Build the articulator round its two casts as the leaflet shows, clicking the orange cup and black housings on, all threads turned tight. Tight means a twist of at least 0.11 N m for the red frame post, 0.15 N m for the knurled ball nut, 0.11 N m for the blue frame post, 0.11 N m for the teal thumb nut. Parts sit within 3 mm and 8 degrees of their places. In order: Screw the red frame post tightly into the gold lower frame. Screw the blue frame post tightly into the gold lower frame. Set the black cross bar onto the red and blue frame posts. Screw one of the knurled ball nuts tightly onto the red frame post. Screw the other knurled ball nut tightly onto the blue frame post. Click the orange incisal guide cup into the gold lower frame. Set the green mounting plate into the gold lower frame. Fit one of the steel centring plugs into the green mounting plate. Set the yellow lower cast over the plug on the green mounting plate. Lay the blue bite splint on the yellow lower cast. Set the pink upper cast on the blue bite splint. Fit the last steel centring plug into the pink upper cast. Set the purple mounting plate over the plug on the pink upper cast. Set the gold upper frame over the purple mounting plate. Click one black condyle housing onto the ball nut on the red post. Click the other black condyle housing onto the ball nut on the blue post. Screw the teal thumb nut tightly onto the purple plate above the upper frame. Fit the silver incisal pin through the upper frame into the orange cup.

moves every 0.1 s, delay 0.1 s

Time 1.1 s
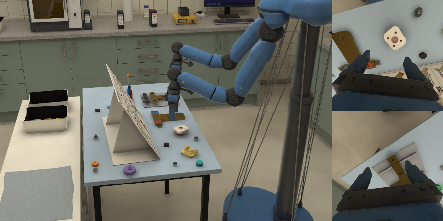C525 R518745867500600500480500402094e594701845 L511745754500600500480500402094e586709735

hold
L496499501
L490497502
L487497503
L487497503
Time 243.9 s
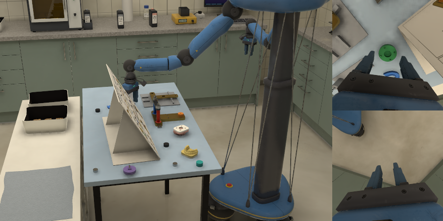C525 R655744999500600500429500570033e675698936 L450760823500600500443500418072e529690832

L500517500
L500514500
L500510500
hold
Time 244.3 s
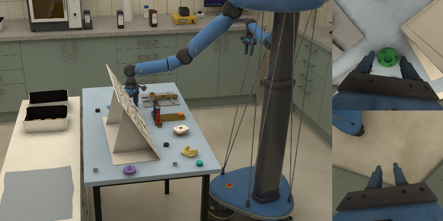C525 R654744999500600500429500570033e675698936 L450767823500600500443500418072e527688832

hold
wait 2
L500500500500500500460
L500500500500500500460
L500500500500500500460
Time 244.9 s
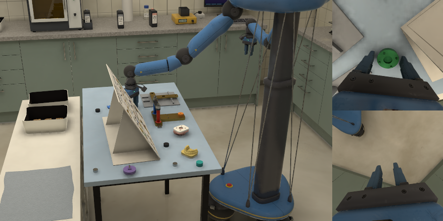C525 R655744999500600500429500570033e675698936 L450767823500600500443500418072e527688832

hold
L500500499500500500460
L500500499500500500460
L500500500500500500490
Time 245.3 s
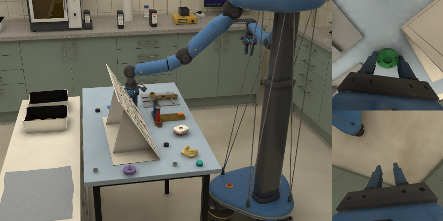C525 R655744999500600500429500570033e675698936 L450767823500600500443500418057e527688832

L500500500500500500490
L500500500500500500490
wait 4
L500492500
L501484500
L505481502500498500500
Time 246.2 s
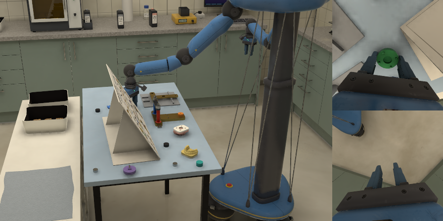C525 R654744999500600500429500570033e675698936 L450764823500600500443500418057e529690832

L511483504500496500500
L520489508500494500500
L528494511500491500500
L536496513500488499500
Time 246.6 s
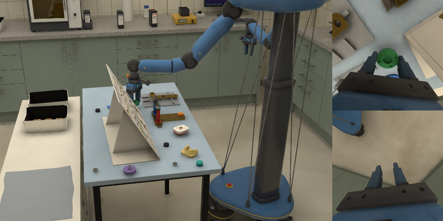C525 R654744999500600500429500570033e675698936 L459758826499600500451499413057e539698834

L543497514500485499500
L548498511500483500500
L551498506501481500500
L548497497501479499500
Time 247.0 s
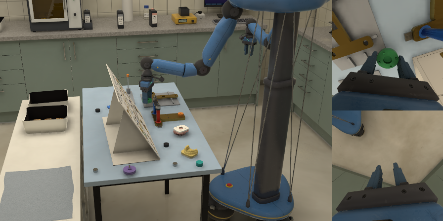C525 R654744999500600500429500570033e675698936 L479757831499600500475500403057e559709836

L544497487500478499500
L537497475500478499500
L531497466500479499500
L523498458500480500500
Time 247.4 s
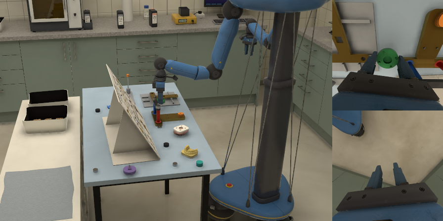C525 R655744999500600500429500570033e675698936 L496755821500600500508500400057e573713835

L518499453500482500500
L513500454500484499500
L509503458499486499500
L506506465499489500500
